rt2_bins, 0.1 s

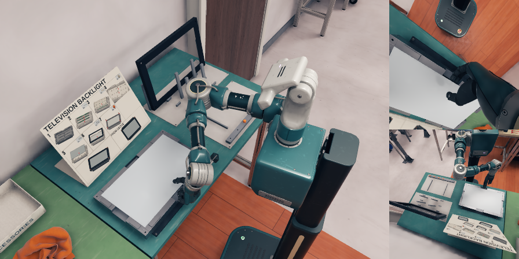R 373 103 78, 82 -17 -55, -53 14 -84, 34, tips 15 23 125, 23 72 126, 6 72 125, -10 40 66, -22 39 59. Base. Camera 29 692 1205, 28 -59 -76, -91 -42 -1

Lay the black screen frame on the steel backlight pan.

0 129 128 145 128 128 128 118 128 128 128 128 128 128 128 128 128 128 128 128 128 128 128 128 128 128
